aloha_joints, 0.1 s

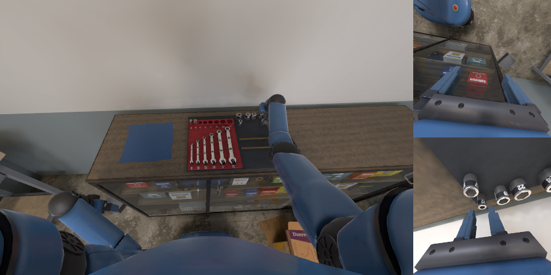R joints 15 49 44 3 -59 -4, 799 -398 1072, 55 -11 -83, 20 98 1, 30. L joints 54 -8 123 6 -111 -52, 278 449 1003, 12 0 -99, 0 100 0, 94. Torso joints 825. Base. Camera 105 -4 1743, 60 -3 -80, -5 -100 0
[0.940, -0.141, 2.147, 0.105, -1.931, -0.903, 1.00, 0.259, 0.848, 0.775, 0.045, -1.024, -0.069, 0.32, 0.825, 0.000, 0.000, 0.000]

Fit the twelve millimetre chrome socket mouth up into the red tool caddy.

[0.940, -0.142, 2.147, 0.104, -1.931, -0.903, 1.00, 0.257, 0.846, 0.778, 0.043, -1.025, -0.069, 0.32, 0.825, 0.000, 0.000, 0.000]
